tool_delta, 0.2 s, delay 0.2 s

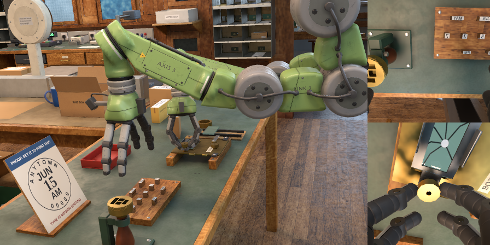R -30 469 1256, 1 97 -22, 100 0 2, 21, tips 18 -19 147, 18 19 147, -18 17 146, -18 -17 146. L -146 350 879, 0 100 0, 33 0 94, 126, tips 18 74 147, 18 -74 147, -18 -74 147, -18 74 147. Base. Camera 535, -2 30 95, 100 7 0

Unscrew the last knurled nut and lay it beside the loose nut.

R506513498475500393481t500523489i500469484m500472486r500528486 L500500500 B500500500
